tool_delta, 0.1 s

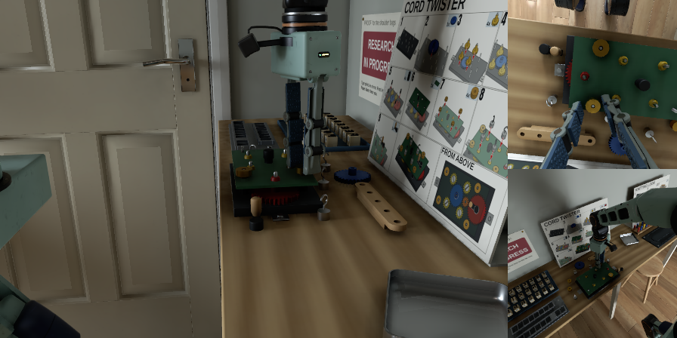R 71 191 664, 0 100 0, -45 0 89, 34. Base. Camera 261, -1 30 95, 100 2 0

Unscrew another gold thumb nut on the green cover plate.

R500500504500500500501
